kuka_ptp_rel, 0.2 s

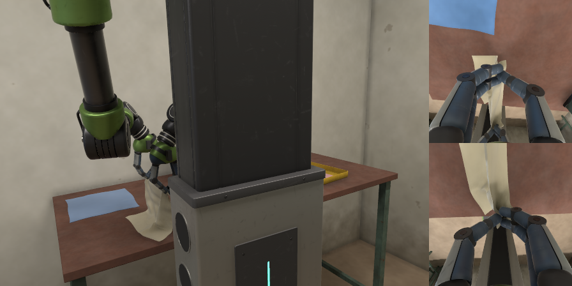R joints -29 -8 112 36 -87 116, 358 3 140, 0 -1 -100, 11 -99 1, 0, tips 0 -7 143, 12 6 144, -12 6 145. L joints -17 17 83 36 -85 112, 552 16 139, -1 2 -100, 6 -100 -2, 0, tips 0 3 142, 12 -4 145, -12 -4 145. Torso joints 804. Base. Camera -563 274 474, 88 -43 -20, -44 -90 -4

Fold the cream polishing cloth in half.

R: PTP_REL {A1 3.08, A2 -1.22, A3 -1.95, A4 0.94, A5 0.90, A6 -4.06}
R: GRIP(0.5)
L: PTP_REL {A1 -1.84, A2 1.06, A3 -4.57, A4 0.05, A5 4.06, A6 -0.71}
L: GRIP(0.3)
